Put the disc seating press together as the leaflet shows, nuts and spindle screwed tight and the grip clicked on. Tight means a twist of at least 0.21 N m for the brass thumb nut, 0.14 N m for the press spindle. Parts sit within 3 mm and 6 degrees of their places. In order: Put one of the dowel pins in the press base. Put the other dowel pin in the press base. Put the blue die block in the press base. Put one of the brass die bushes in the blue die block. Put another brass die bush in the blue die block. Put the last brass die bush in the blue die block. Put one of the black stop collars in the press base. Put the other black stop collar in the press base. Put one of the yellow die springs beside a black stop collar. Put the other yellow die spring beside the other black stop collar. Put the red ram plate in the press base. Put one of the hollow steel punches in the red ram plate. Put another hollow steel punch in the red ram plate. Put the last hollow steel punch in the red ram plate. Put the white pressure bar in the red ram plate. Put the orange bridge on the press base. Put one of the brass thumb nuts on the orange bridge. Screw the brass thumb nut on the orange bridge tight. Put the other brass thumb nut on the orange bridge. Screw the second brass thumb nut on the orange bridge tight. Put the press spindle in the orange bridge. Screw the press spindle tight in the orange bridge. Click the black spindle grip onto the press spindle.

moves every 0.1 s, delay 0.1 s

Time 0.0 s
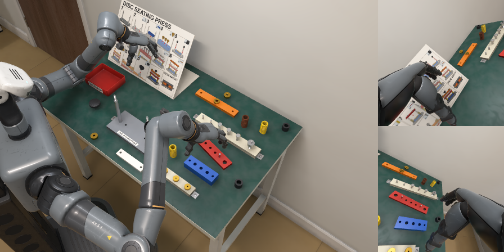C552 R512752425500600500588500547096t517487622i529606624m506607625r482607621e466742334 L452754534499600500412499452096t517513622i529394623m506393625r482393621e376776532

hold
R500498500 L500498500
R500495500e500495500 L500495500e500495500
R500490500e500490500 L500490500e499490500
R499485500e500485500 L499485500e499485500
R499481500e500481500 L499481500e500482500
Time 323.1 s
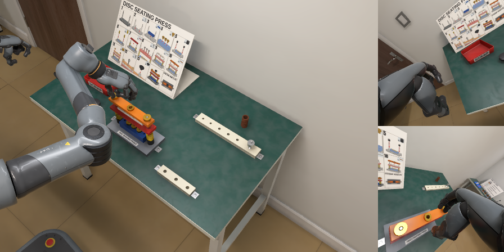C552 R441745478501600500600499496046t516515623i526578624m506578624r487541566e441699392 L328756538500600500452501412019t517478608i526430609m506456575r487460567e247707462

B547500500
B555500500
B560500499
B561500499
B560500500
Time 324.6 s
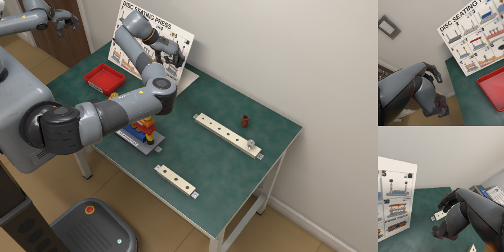C552 R481746519500600500600500496046t516515623i526578624m506578624r487541566e479699432 L368757579500600500452500412019t517478608i526430609m506456575r487460567e285707502

R504495498t501501500i500498500m500498500
R507488494500498500500t501503500i500499500
R514487487500495500500t501515498i499493499m500493498r500500498
R522492481500493500500t500500501i500500501m500499500r500500501
R531500476500491500500t501510499i500494500m500494499r500500499
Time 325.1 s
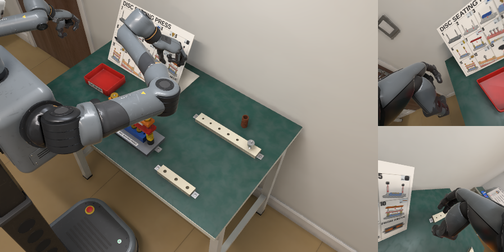C552 R486742516500600500600500501034t517523622i526573624m506573623r487541565e484697425 L368757580500600500452500412019t517478608i526430609m506456575r487460567e285707502

R537507472500489500500t500495501i500502500m500502501r500500501e521497458
R538511469500487500500i500501500e519497455
R537514469500486500500e515498453
R537516470500485501500e511498454
R537518470500484501500e508497455
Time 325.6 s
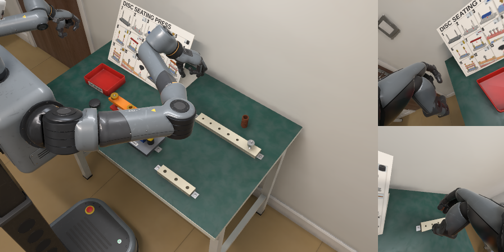C552 R506747501501600500597499524039t517519624i526575625m506575624r487541566e494696401 L368757580500600500452500412019t517478608i526430609m506456575r487460567e285707502

R536520471500484500500e505496459
R536521471500484500500
R536521472501484500500
R536522471501484500500
R536522471501484500500
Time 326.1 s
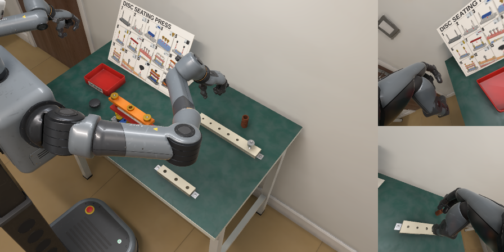C552 R526758485500600499585500553040t517519624i526575625m506575624r487541566e495695381 L368757580500600500452500412019t517478608i526430609m506456575r487460567e285707502

R536523472501485500500
R536523472500485500500
R535523472500485500500e499495491
R535522473501486500500
R534521474501488500500
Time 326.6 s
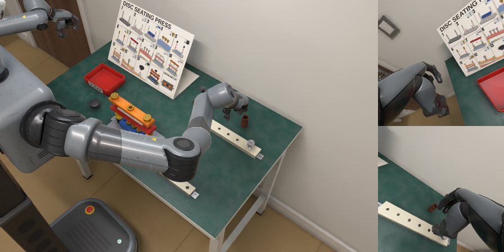C552 R546771470500600499566501575040t517519624i526575625m506575624r487541566e494693374 L368757580500600500452500412019t517478608i526430609m506456575r487460567e285707502

R530520476500490499500
R525518480500491499500
R519517485500494500500
R513516490500497500500
R507513494
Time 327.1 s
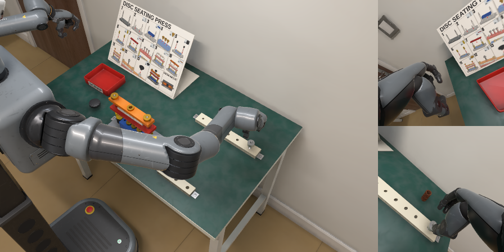C552 R560781459500600500553500585040t517519624i526575625m506575624r487541566e494696378 L368757580500600500452500412019t517478608i526430609m506456575r487460567e285707502

R503509498
R501505500
R500503500
hold
hold
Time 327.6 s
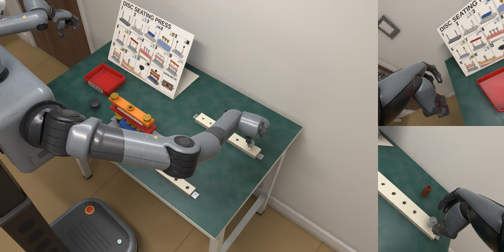C552 R561785459500600500553500585040t517519624i526575625m506575624r487541566e494698379 L368757580500600500452500412019t517478608i526430609m506456575r487460567e285707502

R500500500500499500500
hold
hold
hold
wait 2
R499499501
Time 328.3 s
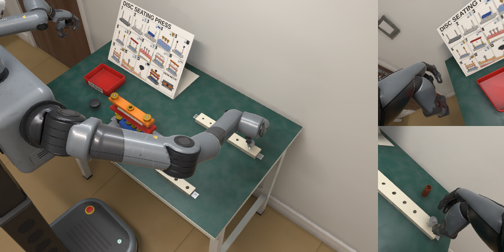C552 R561785459500600500552500585040t517519624i526575625m506575624r487541566e494698379 L368757580500600500452500412019t517478608i526430609m506456575r487460567e285707502

hold
R500500500
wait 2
R499508499
R499516499500501499500
R499520499
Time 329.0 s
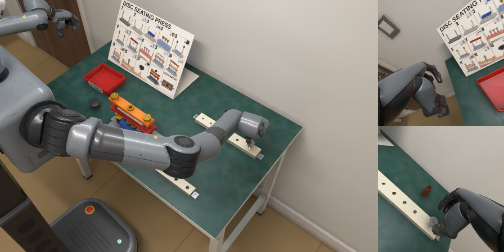C552 R561788458500600500552500585040t517519624i526575625m506575624r487541566e494700380 L368757580500600500452500412019t517478608i526430609m506456575r487460567e285707502

R500518500
R500512500
R500506500e500501504
R500502499
R500501500
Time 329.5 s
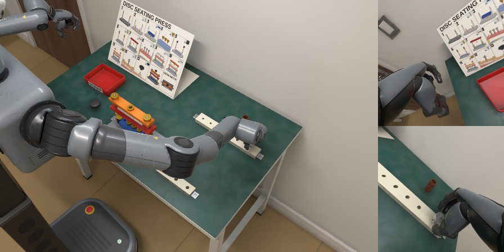C552 R561794458501600500553500585040t517519624i526575625m506575624r487541566e493703382 L368757580500600500452500412019t517478608i526430609m506456575r487460567e285707502

R500501500
hold
hold
Rt500503500i500497500m500498500
Rt500505500i500495500m500495500
Rt500505500i500495500
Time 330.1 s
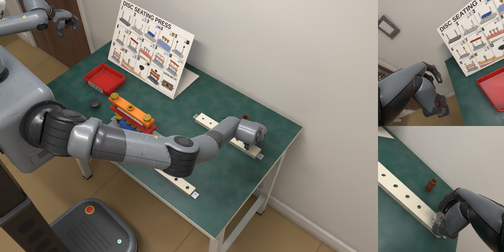C552 R561795458501600500553500585037t517520624i526573625m506574624r487541566e493703382 L368757580500600500452500412019t517478608i526430609m506456575r487460567e285707502

Rt500505500i500495500m500495500
Rt500504500i500495500m500496500
Rt500504500i500495500m500496500
Rt500504500i499495500m500496500
Rt500499500i500499500m500495500
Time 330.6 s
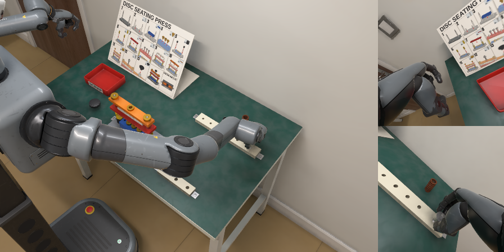C552 R561795458501600500553500585023t517526624i525566625m506566624r487541566e493703382 L368757580500600500452500412019t517478608i526430609m506456575r487460567e285707502

Rt500501500i500498500m500499500
Rt501509498i500495499m500498499r500500499
Rt501515496i499493498m500496498r500500497
hold
Rt501514497i499492498m500494498r500500497
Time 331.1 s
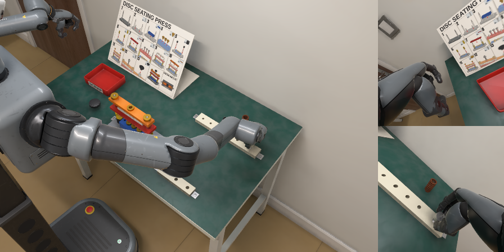C552 R561795458501600500553500585021t517528623i525565625m506565624r487541564e493703382 L368757580500600500452500412019t517478608i526430609m506456575r487460567e285707502

Rt501514497r500500497
Ri499491498m500493498r500500497
Rt502515496i499491497r500500497
Rr500500497
R500499500m500493497
